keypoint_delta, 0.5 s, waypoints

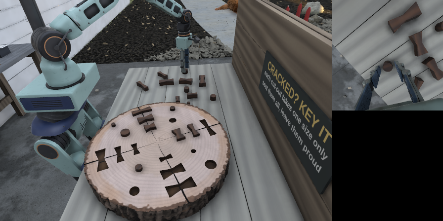R 68 533 1147, 0 100 -1, -41 -1 -91, 50. Base. Camera 574, -5 59 80, 100 8 0

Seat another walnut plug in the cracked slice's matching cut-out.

R500505500484500463516501536 B500500500
